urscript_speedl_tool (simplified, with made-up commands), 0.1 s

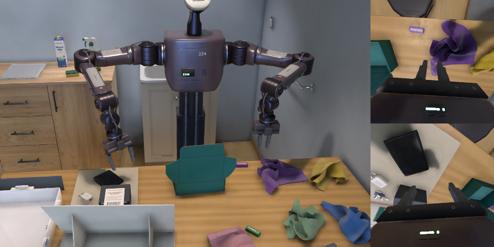R -263 947 1386, 22 97 -14, 81 -10 58, 84. L 359 906 1468, -1 100 -2, 100 2 5, 24. Base. Camera 1067, 0 48 88, 100 -1 0

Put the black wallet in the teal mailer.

right: speedl(in_tool([0.179, -0.145, 0.032, 0.21, 0.47, -0.59]), a=5)
right: rq_move(0)
left: speedl(in_tool([0.009, 0.010, -0.004, -0.03, 0.02, -0.02]), a=5)
left: rq_move(198)
set_base([0.000, 0.000, 0.00])
